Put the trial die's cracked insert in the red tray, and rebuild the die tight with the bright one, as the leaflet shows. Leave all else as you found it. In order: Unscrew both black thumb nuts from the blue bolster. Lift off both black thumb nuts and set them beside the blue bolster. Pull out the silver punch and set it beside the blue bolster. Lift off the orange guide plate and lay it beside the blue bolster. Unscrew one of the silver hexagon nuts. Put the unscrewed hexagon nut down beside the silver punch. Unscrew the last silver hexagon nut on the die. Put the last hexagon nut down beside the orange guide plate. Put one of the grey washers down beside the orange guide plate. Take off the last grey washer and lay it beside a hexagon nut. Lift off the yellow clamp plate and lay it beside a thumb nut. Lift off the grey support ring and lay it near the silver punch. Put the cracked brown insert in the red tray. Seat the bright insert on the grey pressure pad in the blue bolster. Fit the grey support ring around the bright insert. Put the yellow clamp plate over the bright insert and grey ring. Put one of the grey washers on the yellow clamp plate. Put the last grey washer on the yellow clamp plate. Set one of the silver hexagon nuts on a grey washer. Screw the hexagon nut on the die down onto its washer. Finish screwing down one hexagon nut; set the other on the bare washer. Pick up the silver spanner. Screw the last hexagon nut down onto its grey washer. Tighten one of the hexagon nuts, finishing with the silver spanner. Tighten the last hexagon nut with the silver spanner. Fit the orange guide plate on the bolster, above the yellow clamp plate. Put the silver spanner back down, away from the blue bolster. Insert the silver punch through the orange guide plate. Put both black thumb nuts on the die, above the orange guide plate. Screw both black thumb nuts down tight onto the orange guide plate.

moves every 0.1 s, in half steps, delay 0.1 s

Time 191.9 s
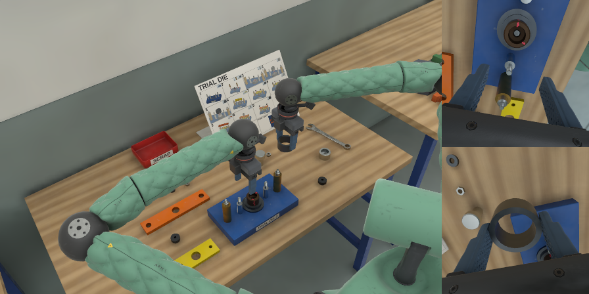C543 R546751513500600500557500418057e672689508 L508752468499600499558500418064e411704389

R530576535e516546511 L515496513
R515590519e499550516
R504592504502500500500e489548518 L498498496
R500592498e483548517
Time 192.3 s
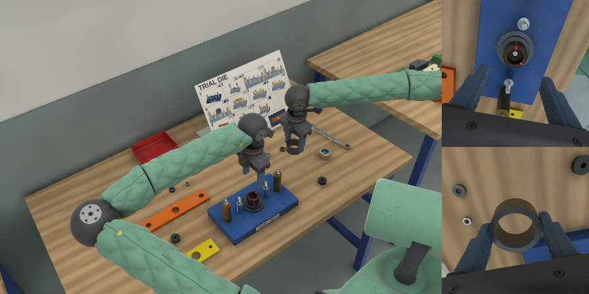C543 R554767523500600499558500419057e678698509 L513752473499600500558500418064e414703395

R500574498e483536513
R500556498
R500538496
R500524496
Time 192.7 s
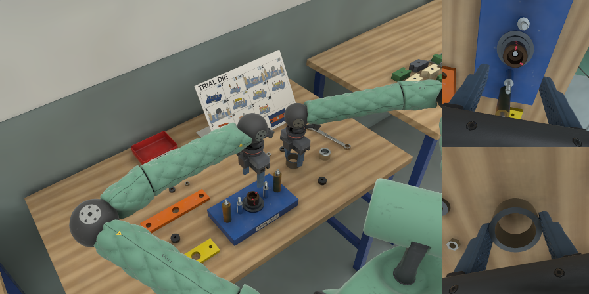C543 R554785523500600500558500418057e677706511 L513752473500600500558500418064e414703395

R500510498
R500502498500500500521
hold
hold
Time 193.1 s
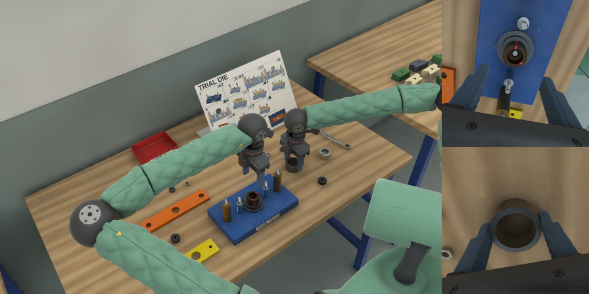C543 R554789523500600500558500419062e677708512 L513752473500600500558500418064e414703395

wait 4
R498496498
L498498496
R498496498
hold
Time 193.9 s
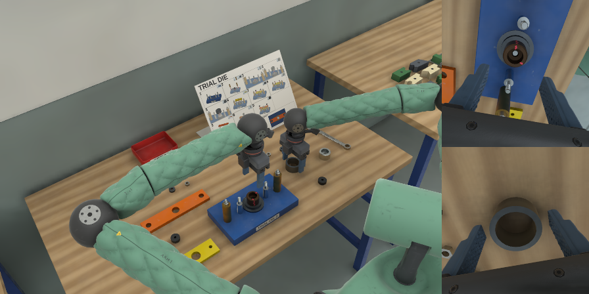C543 R554789523500600500558500419078e677708512 L513752473500600500558500418064e414703395

hold
hold
R500478496 L500518498
R502456498 L500540498
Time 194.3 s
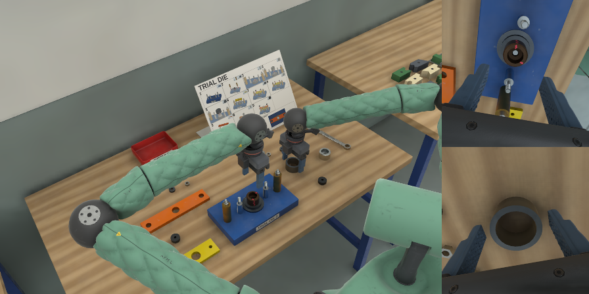C543 R554788523500600500558500419078e677708512 L513753472500600500558500418064e414703395

R512434505e508476492 L498560496
R528426509500500500486 L498568496
R553434518 L500568498e496542510
R575458527 L502558498e498530508
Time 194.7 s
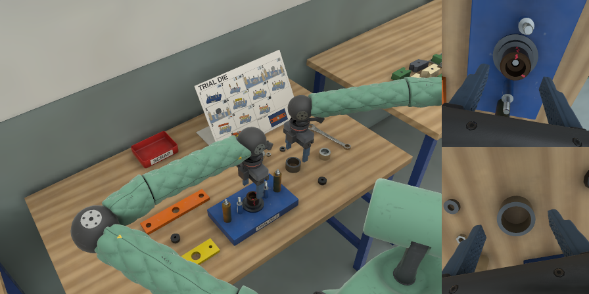C543 R558775525500600500558500419074e681703509 L512767472500600500558500418064e413710396

R587478536 L504542498
R587496536500502500500e559520479 L502526498
R581506534e555518478 L500510500
R571512527e545520482 L498502498500500498460
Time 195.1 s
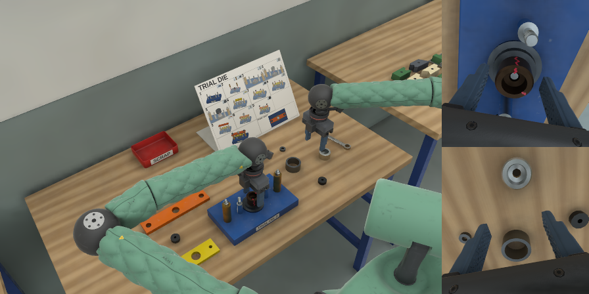C543 R577772533499600500557500418064e697704503 L513776472499600500558500418064e412714397

R545518516 L498498498500500498460
R524520507 L498498498500500500460
R508512502 L498498498500500500460
R502502500 L498498498500500500490
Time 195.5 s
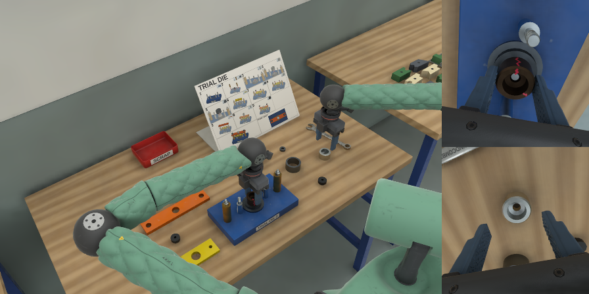C543 R586776536499600500557500418064e706708499 L513776472500600500558500418044e412715397

L498498498502500500490
L500498498502500500490
L500498498500500500500
hold
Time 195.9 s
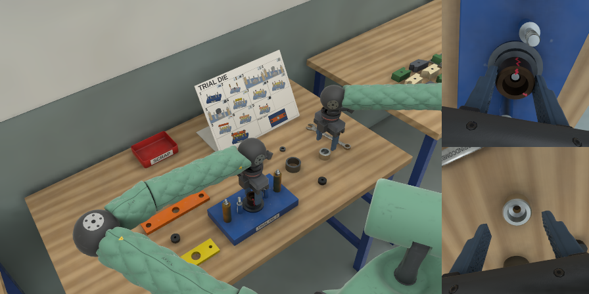C543 R586776537500600500557500418064e706708499 L513776472500600500558500418044e412715397

hold
R498514496 L500480496
R498534494 L500462496
R500544494 L500448498
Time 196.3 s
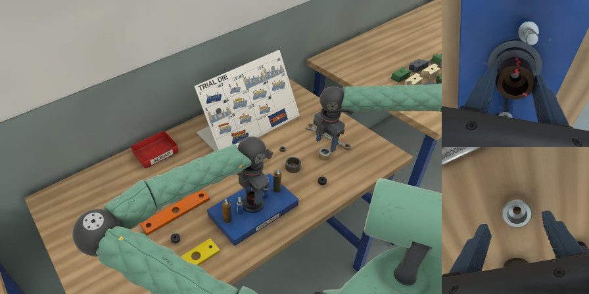C543 R586779536500600500557500418064e706709499 L513774472500600500558500418044e412714397

R500542496 L500438498
R500534496e488510509 L498418498
R500522496 L494406502
R498506496 L471420521
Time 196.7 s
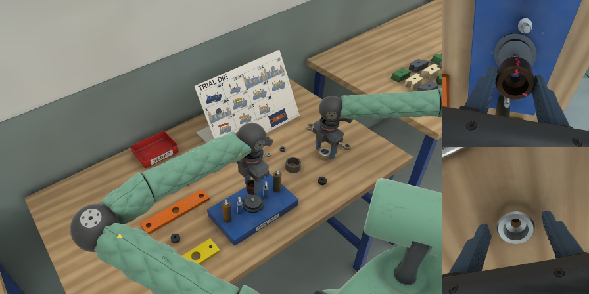C543 R586788536500600500557500418064e706712500 L513759473500600500558500418044e413708395

R500500498500500498460 L444444542e500488494
R498498498500500498460 L425472557e496502494
R498498498500500500460 L419494563e496516500
R500496498500500500460 L419506565e498520506
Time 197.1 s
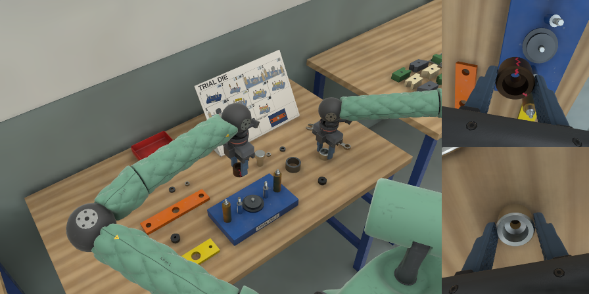C543 R586789536500600500557500418044e705712501 L500749483501600500558499418044e413704393

R500496498500500500490 L419510565e500518508
R500496498500500500490 L421510563
R500496498500500500490 L421512563
L419514563
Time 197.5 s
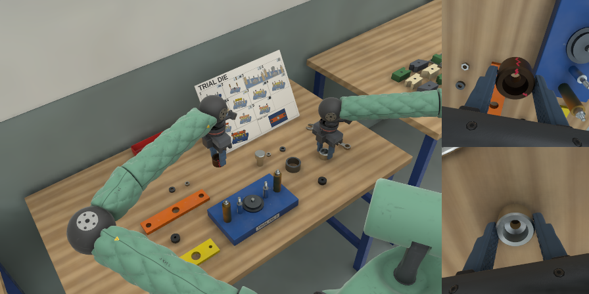C543 R586789536500600500557500418044e706713501 L483752498501600499558499418044e412707393

L419516563
L419516563e511516527
L419516565e515512531
L421516565
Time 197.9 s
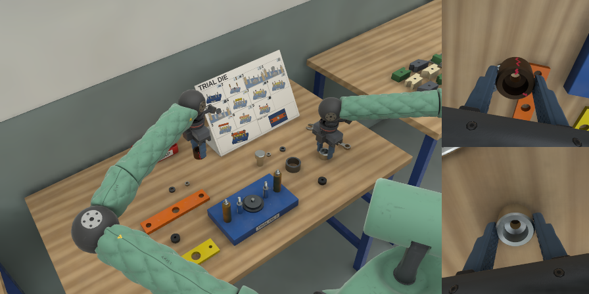C543 R586789536500600500557500418044e706712501 L465756512501600499558499418044e413711396

L421516563
L421516563
L421514563
L421514563
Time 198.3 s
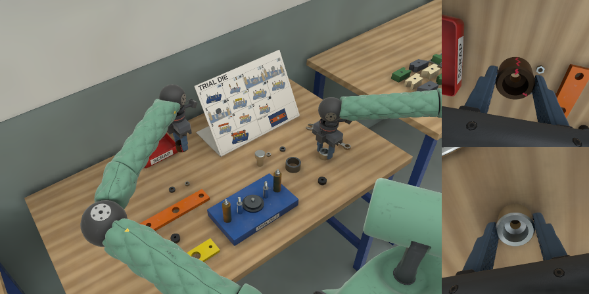C543 R586789536500600500557500418044e706713501 L448760527501600499558499418044e416713403

L421516563
L419516565
L423516563
L425514561
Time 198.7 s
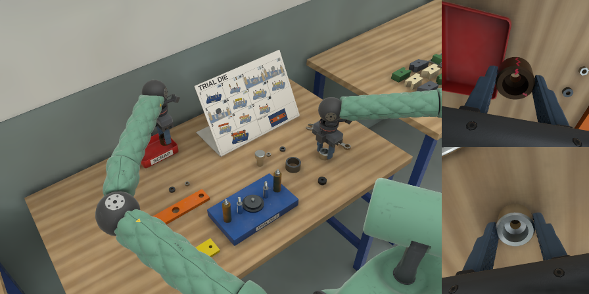C543 R586789536500600500557500418044e706712500 L430764541501600499558499418044e422716413

L432512555
L448508542
L465506526
L482502509
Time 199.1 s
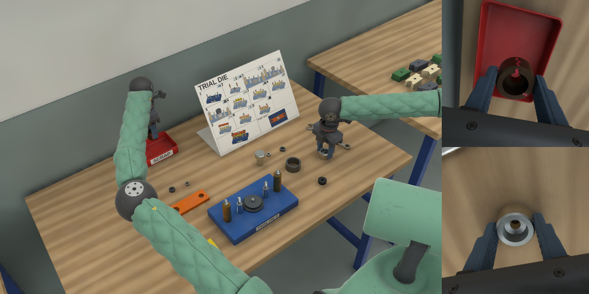C543 R586789536500600500557500418044e706712500 L417767553501600500558499418044e432719425

L494498500
hold
hold
R500480496 L504514492
R498462496 L508536490
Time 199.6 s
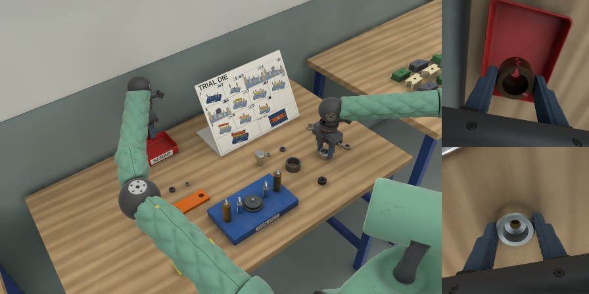C543 R586789536500600500557500418044e706712500 L415767554500600500558500418044e434719427

R494440494 L504556490
R490424490e486476503 L502562492
R479416479e474466507 L502556494
R463412466e464462510 L500542496
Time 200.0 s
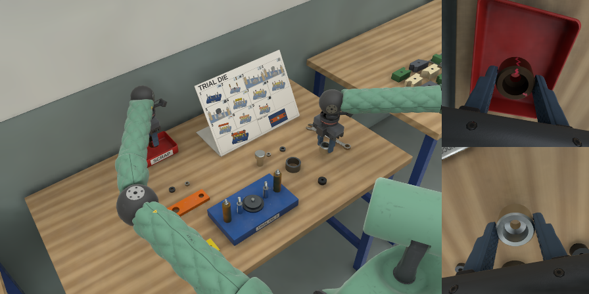C543 R585778535500600500557500418044e706709500 L416779552500600500558500418044e431725425

R448424454e449466518 L500528496
R438438445e441468521 L500520496
R431448439e433468523 L500508498
R427456435e429470523 L500502496500500500520
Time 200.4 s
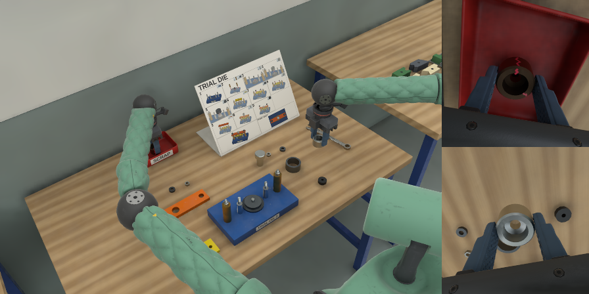C543 R575762526500600500557500418044e698700501 L416787552500600500558500418044e431729425

R427462433e425472523 L502498496
R425464433e419472522
R427470435e419474520
R425474435e417476518
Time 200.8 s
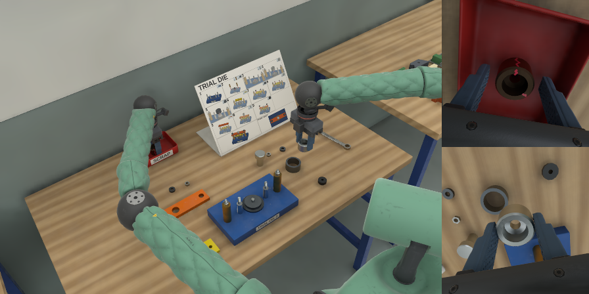C543 R559754512501600500557500418044e684692505 L417788552500600500558500418064e431729425

R423478431e411476516
R425482433e411480514
R425486433e407482512
R425492433e407486510 L500496498
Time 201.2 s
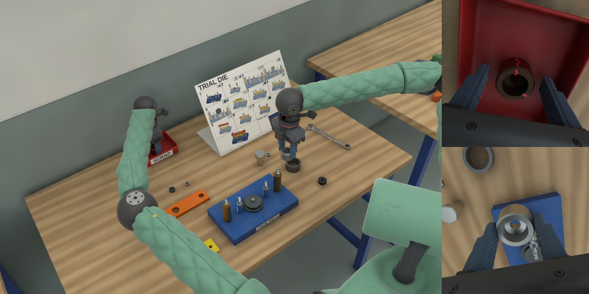C543 R542750498501600500557499418044e667685507 L416788552500600500558500418064e431729425

R425494431e404490508
R427494433e404492506
R429496435e408492502
R437496441e414496498
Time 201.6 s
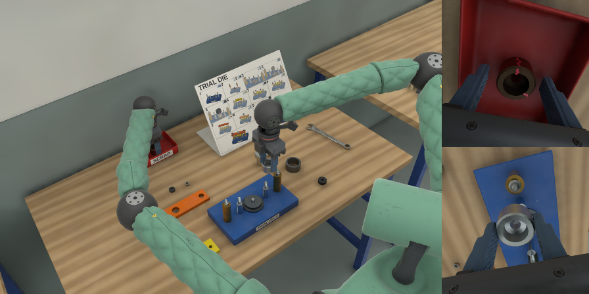C543 R525749483501600500557499418044e647680508 L416788552500600500558500418064e431729425

R454496456e434502499
R469496469
R487496483
hold
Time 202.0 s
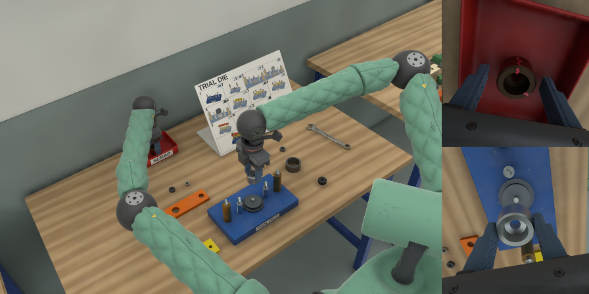C543 R513750473501600500557499418044e633677507 L416788552500600500558500418064e431729425

hold
hold
hold
hold
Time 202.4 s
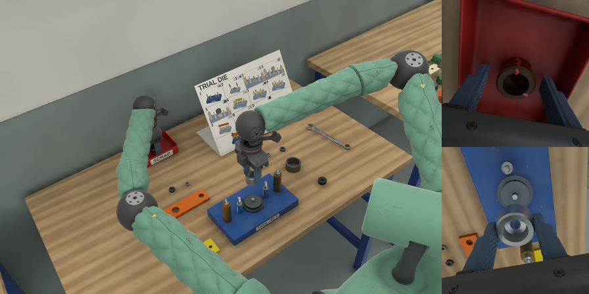C543 R512750473500600500557500418044e632678507 L416788552500600500558500418064e431729425

L504496498
R504496500 L506494498
hold
hold
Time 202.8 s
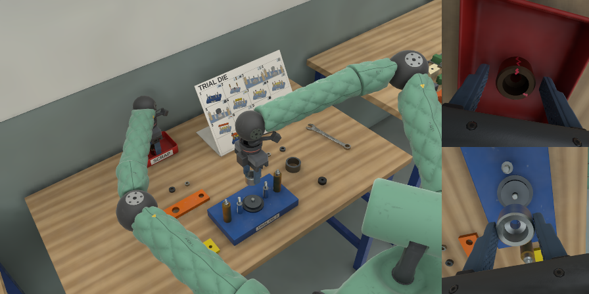C543 R512750473500600500557500418044e632678507 L416788552500600500558500418064e431729425

hold
R502514498 L502474498500500500514
R504536498 L504448494
R504556498e487534513 L513428477e498470496
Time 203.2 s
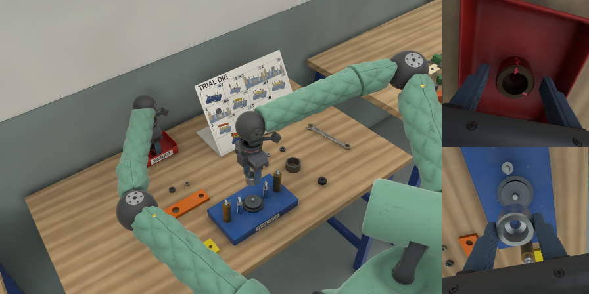C543 R512751473500600500557499418044e632678507 L416786552500600500558500418064e431728425

R504566500e483538515 L520426453
R502564498e483540515 L527440427
R502558498 L536466407500500500500
R502538498 L538488402
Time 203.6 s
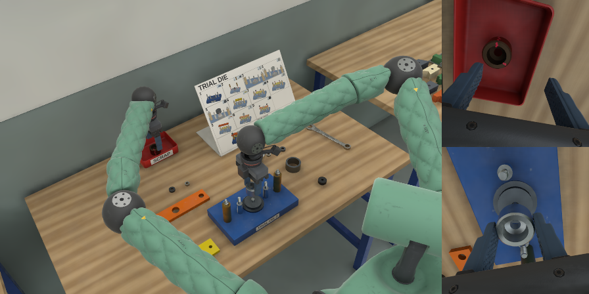C543 R513766473500600500557499418044e630684510 L420772543500600500558500418078e423720415

R502522500 L540494402
R504516502 L542496400
R504512500 L543496398
L543498398
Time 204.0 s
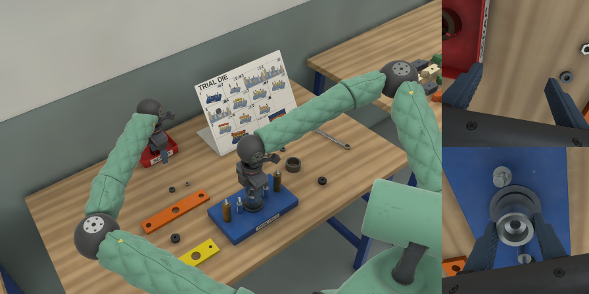C543 R513773473500600500557499418044e629689511 L429771521499600501557501418078e411719395

R502498498502500500500 L540498400e471504433
R502496500 L541498398
L543498398
L542498400
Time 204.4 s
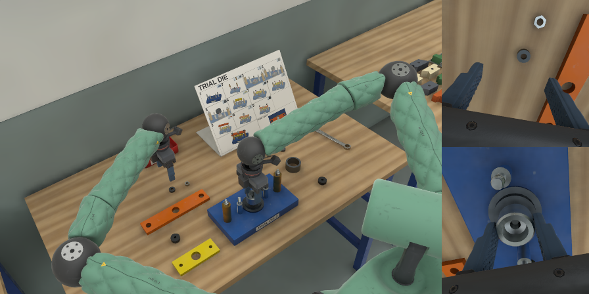C543 R513774473501600500557500418044e629689511 L437770499500600501558501418078e403719377

L543498398e481504433
L541496398
L540496400
L542498400
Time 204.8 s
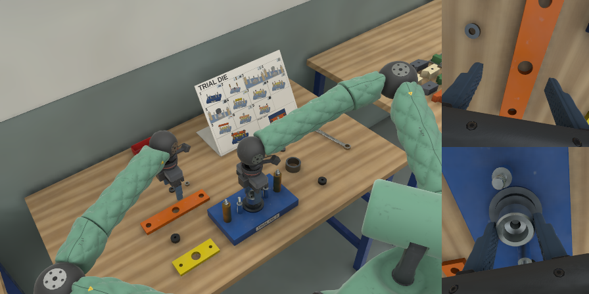C543 R513774473500600500557500418044e629689511 L446770477500600501558501418078e398719360

L543498398
L540498400e493508438
L541500398e495506436
L542500400e495508434
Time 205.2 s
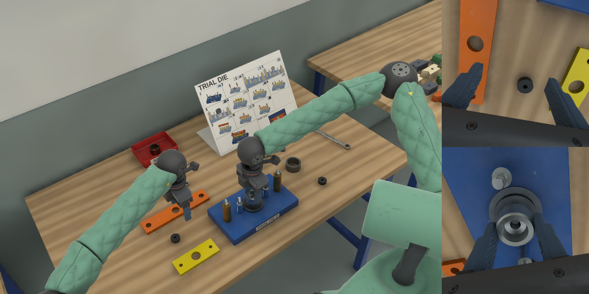C543 R513774473500600500557500418044e629689511 L454771455500600501558501418078e396721344

L542502402
L538514408
L534526417
L522534445
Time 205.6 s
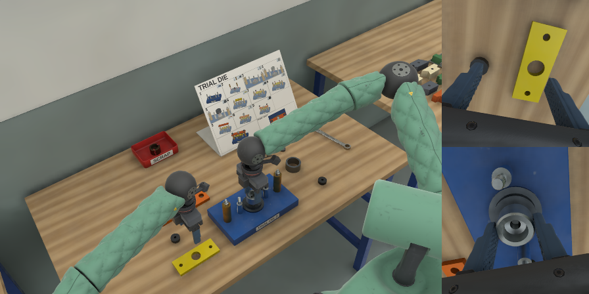C543 R513774473500600500557500418044e629689511 L462772434500600501558501418078e395724328

L513532475
L506520492
hold
hold
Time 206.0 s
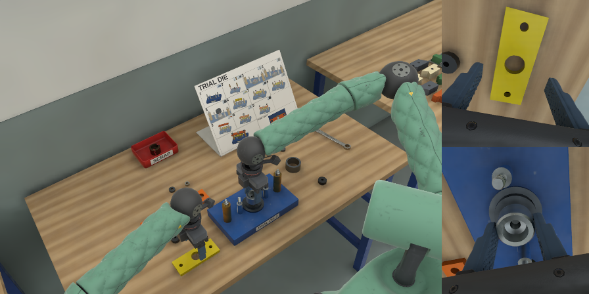C543 R513774473501600500557500418044e629689511 L465779427500600500558500418078e395727323

hold
R502504496 L502514496
R502512498 L500534496
R502508498 L500542498e500510504
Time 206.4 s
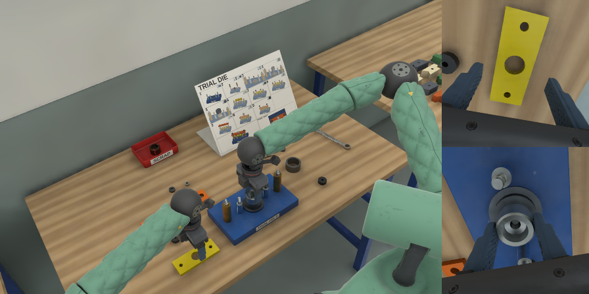C543 R513775473500600501557500418044e628690512 L465780426500600500558500418078e395727322

L500542500
L502534498
L502524498
hold
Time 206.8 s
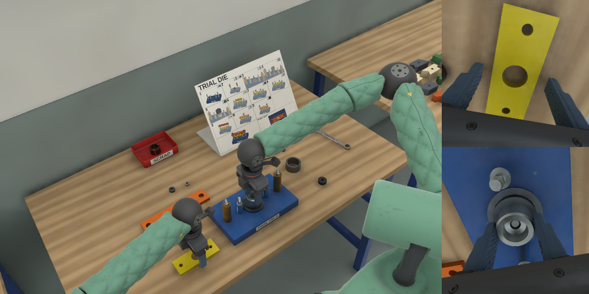C543 R513776473501600500557500418044e628690512 L465790426500600500558500418078e395730322

L502500500
L504496500500500500460
L504496498500500500460
L502496498500500500460
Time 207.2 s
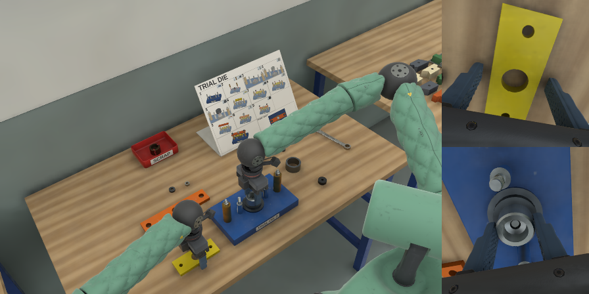C543 R513776473501600500557500418044e628690512 L465791426500600500558500418078e395730322

L502496498500500500460
L502498498500500500460
L502498500500500500490
L502498500500500500490
L502498500500500500490
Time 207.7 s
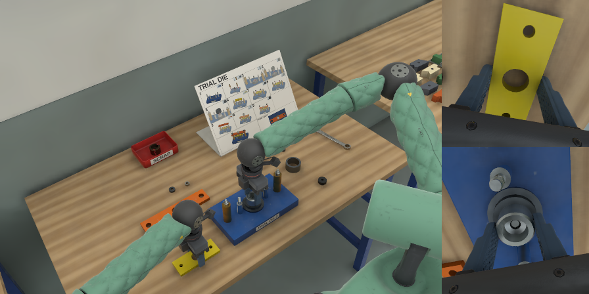C543 R513776473501600500557500418044e628690512 L465791426500600500558500418056e395730322

hold
hold
hold
hold
R502496498
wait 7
R502498498500500500520 L502482498
L502466498
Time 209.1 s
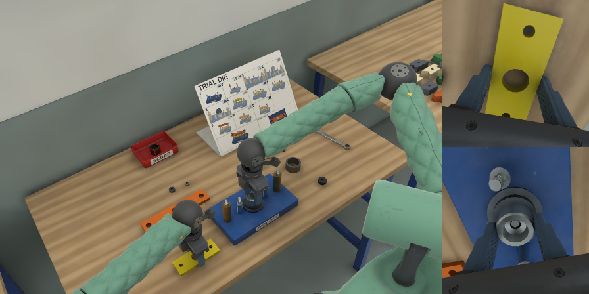C543 R513776472501600501557500418044e628690512 L465791426500600500558500418056e395730322

L502446500
L504428500
R504496500 L504422500
R504494500 L502428500
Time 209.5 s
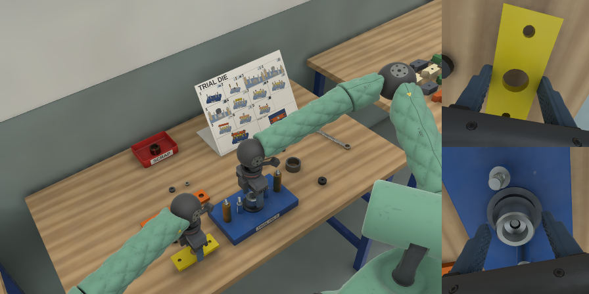C543 R513776472501600500557500418064e628690512 L465782426501600500558499418056e395728322

R502476500500500502500 L502446500
R502456498 L502462500
R502430498e504476490 L502478498e498490508
R506412502500500500514e509466488 Le502492502
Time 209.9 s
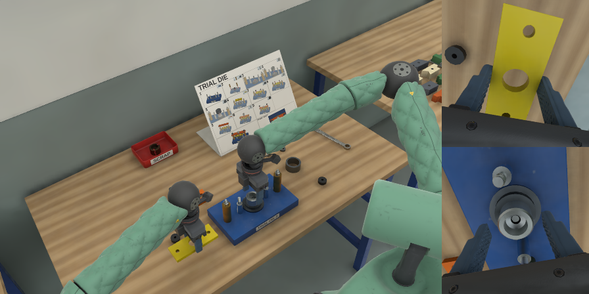C543 R513771473500600500557500418064e630688511 L465771426500600500558499418056e395725322

R521414521e528474491
R538432542e548488496 L504492500
R555460564e564506503
R565484577e570520507
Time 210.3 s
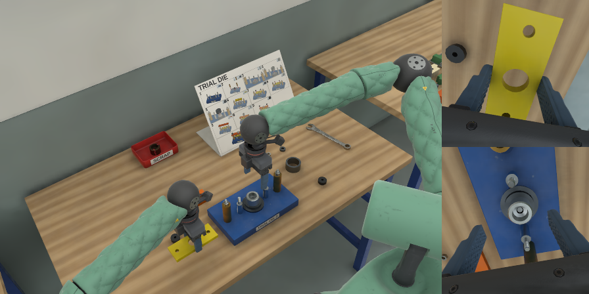C543 R517754477500600500557500418078e638682509 L465770426501600500558499418056e395724322

R570496583e574526507
R569498581e568528505
R569496581e568526501
R569498579e564526499
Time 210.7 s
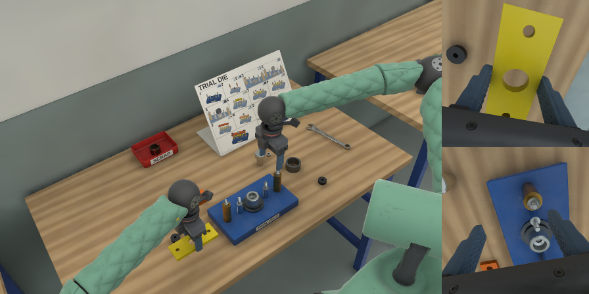C543 R531753495500600500557500418078e656685509 L465770427500600500558500418056e395724322

R571500581e560528499
R567508581e556528498
R559534573e544536502
R551560558e534544505
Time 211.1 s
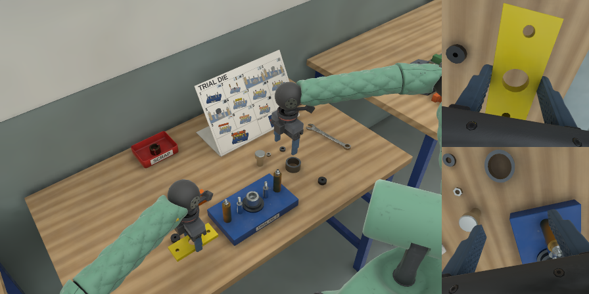C543 R546754513500600500557500418078e672690508 L465770426500600500558500418056e395724322

R534578540e516548511
R519582521500498500500e499546514
R510568506e491532512
R504544500e490524510
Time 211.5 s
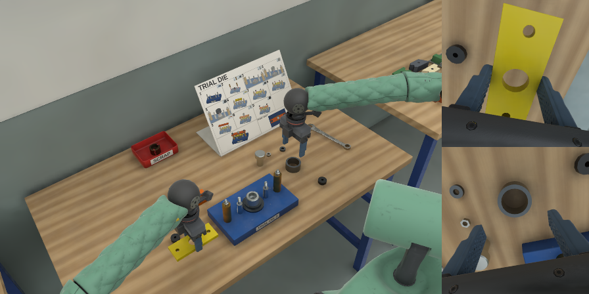C543 R553770523500600500558500419078e678700509 L465770426500600500558500418056e395724322

R502520498
hold
hold
hold
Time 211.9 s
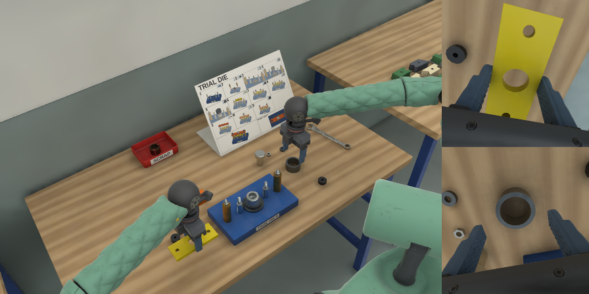C543 R554776523500600500558500419078e678702510 L465770426500600500558500418056e395724322

hold
hold
L502494500
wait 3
R504516498
R506534500
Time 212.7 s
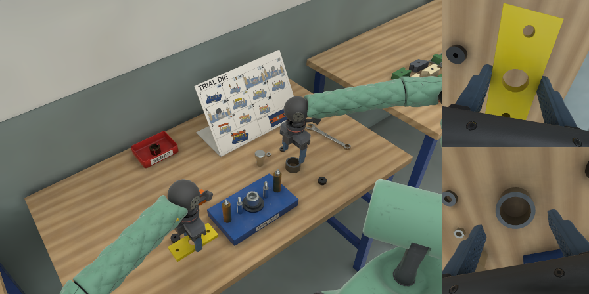C543 R553777523500600500558500419078e678702510 L465770427500600500558500418056e395724322

R506544500
R504544500
R502534498e486516507
R502522498
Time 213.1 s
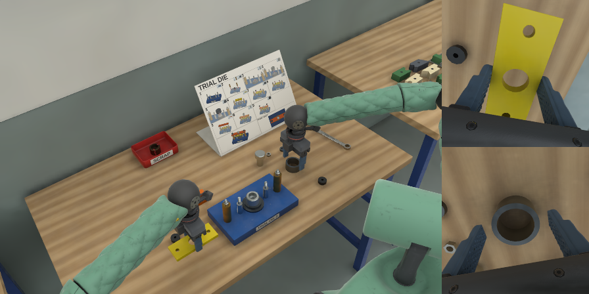C543 R554787523500600500558500419078e678707511 L465770427500600500558499418056e395724322

R502508498
hold
hold
R502498500502500500460
R502498500502500500460
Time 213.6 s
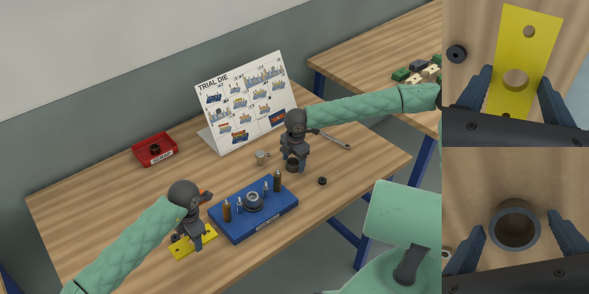C543 R554789523500600500558500419078e677708512 L465770427500600500558500418056e395724322

R502496500500500500460
R502496498500500500460
R502496498500500500490
R502496498500500500490
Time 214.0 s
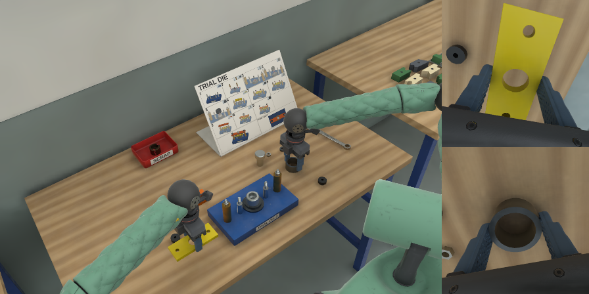C543 R554789523500600501558500419058e677708512 L465770427500600500558499418056e395724322

R504496500500500502490
hold
hold
hold
